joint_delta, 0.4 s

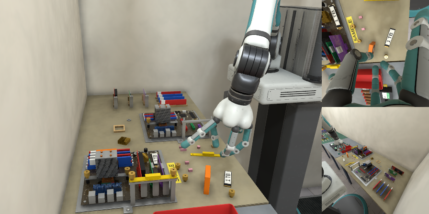R joints -57 34 95 -14 52 -49, 408 451 935, 15 -11 -98, -40 90 -17, 27, tips 0 -22 146, 111 -36 131, 13 17 147, -12 17 146, -111 -36 131. Torso joints 673. Base. Camera 705 1086 1332, -18 -91 -38, -98 18 1

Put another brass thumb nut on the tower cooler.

R448582439466477488499t500500500i501499499m500500500r500500500l497499497 B500500500
